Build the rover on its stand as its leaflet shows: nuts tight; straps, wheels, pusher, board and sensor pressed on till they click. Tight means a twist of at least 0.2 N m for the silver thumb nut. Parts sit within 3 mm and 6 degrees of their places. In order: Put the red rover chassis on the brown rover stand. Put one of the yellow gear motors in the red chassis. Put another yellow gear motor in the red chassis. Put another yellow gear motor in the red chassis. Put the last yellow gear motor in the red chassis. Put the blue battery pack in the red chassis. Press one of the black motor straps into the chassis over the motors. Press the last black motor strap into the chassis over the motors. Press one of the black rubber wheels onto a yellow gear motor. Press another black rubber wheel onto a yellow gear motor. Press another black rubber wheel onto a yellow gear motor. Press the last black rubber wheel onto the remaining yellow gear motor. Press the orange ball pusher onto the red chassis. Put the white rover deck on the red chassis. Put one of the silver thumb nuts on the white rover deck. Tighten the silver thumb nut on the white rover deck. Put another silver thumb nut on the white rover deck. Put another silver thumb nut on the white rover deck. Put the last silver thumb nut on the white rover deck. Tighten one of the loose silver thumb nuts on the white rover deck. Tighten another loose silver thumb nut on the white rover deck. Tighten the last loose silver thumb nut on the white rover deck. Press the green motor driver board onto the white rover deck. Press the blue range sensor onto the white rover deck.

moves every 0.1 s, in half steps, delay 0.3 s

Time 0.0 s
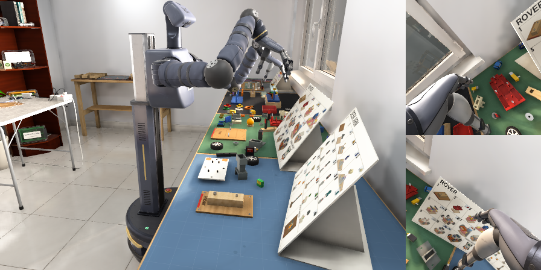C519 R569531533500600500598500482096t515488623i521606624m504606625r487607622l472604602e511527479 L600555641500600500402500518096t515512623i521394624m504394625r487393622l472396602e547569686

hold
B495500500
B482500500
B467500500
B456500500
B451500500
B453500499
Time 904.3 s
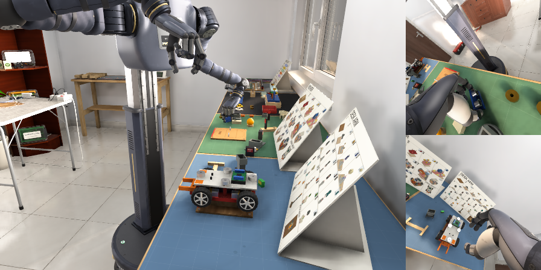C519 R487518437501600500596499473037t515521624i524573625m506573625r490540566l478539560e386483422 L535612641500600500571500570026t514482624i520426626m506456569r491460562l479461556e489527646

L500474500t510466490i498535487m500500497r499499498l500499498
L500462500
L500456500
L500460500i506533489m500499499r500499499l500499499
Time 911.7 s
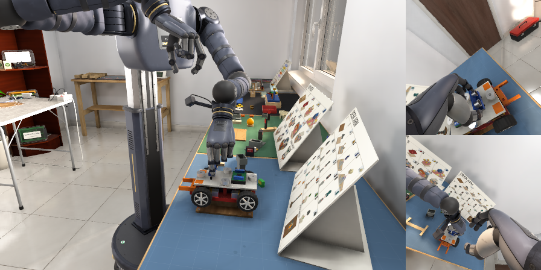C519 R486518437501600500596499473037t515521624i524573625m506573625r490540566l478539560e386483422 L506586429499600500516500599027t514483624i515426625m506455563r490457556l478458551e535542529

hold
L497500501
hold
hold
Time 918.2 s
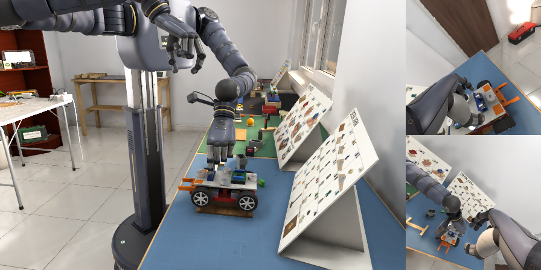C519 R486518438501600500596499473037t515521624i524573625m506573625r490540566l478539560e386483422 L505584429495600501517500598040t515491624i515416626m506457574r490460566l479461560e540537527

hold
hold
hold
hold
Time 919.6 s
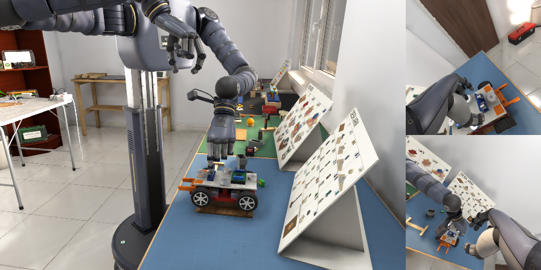C519 R487518437501600500596499473037t515521624i524573625m506573625r490540566l478539560e386483422 L505583429495600501517500598039t515491624i515416626m506457574r490460566l479461560e541537527

L537460555500492500500
L548472574501490498500
L556482581501488498500
L554488580501488498500
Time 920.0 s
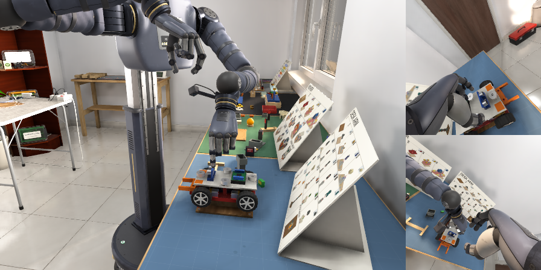C519 R486518437501600500596499473037t515521624i524573625m506573625r490540566l478539560e386483422 L507578432495600501515500599039t515491624i515416625m506457574r490460566l479461560e544537530

L554492580501488498500e542500580
L552492579501488498500e540496581
L552494579501488498500e534494582
L552494579501488498500
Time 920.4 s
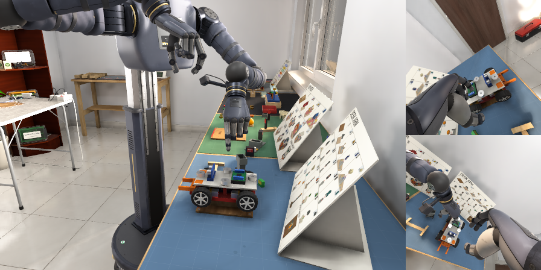C519 R487518438501600500596499473037t515521624i524573625m506573625r490540566l478539560e386483422 L519574449496600500507500600039t515491624i515416625m506457574r490460566l479461560e554539546

L552494579501488498500
L552494579501488498500
L553492577500488500500
L552492579502488501500
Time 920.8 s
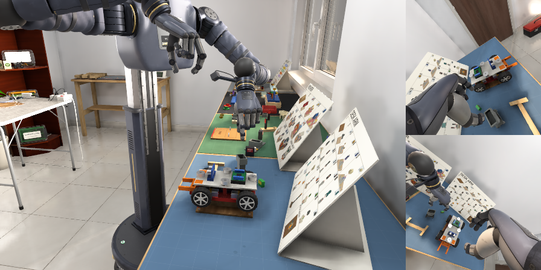C519 R487518437501600500596499473037t515521624i524573625m506573625r490540566l478539560e386483422 L531572466498600499498501600039t515491624i515416625m506457574r490460566l479461560e562538564

L552494579503488499500
L553494577501488498500
L553492577501488498500
L550492575501488498500
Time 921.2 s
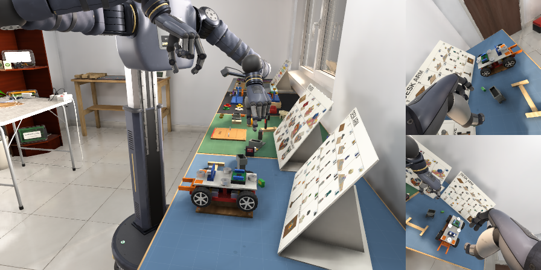C519 R487518437501600500596499473037t515521624i524573625m506573625r490540566l478539560e386483422 L544570486498600499487500599039t515491624i515416625m506457574r490460566l479461560e567531589

L542494566501490498500
L533496549501492498500
L518498525
L505500508
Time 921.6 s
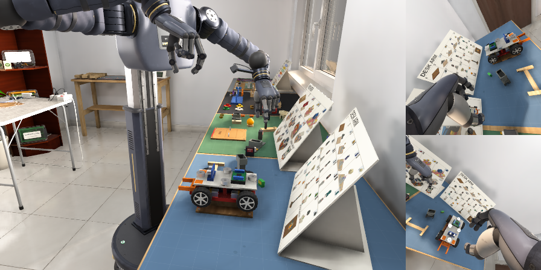C519 R487518437501600500596499473037t515521624i524573625m506573625r490540566l478539560e386483422 L554569500500600499479500598039t515491624i515416625m506457574r490460566l479461560e568523603

L500500500
hold
hold
hold
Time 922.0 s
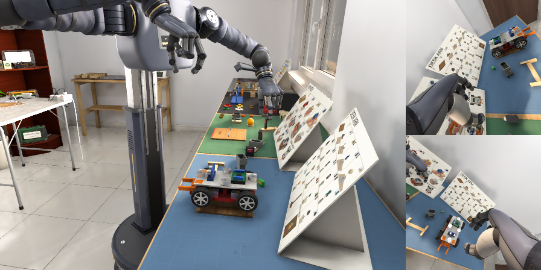C519 R487518438501600500596499473037t515521624i524573625m506573625r490540566l478539560e386483422 L558568507500600500475500597039t515491624i515416625m506457574r490460566l479461560e568518610

hold
hold
hold
hold
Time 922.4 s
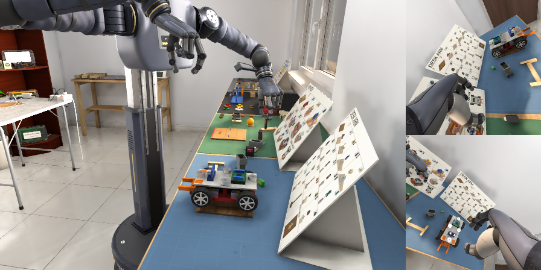C519 R487518438501600500596499473037t515521624i524573625m506573625r490540566l478539560e386483422 L558568507500600500476500597039t515491624i515416625m506457574r490460566l479461560e568518610

hold
hold
hold
hold
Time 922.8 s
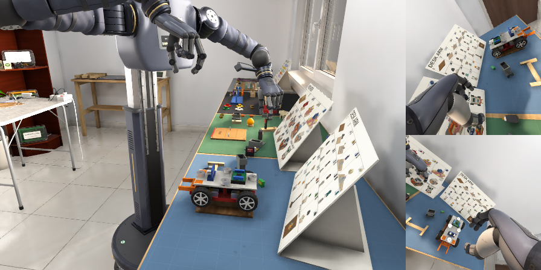C519 R487518437501600500596499473037t515521624i524573625m506573625r490540566l478539560e386483422 L558568507500600500476500597039t515491624i515416625m506457574r490460566l479461560e568518610

hold
hold
hold
hold
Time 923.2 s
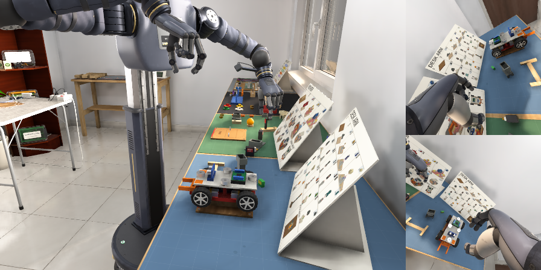C519 R487518437501600500596499473037t515521624i524573625m506573625r490540566l478539560e386483422 L558568507500600500476500597039t515491624i515416625m506457574r490460566l479461560e568518610

done
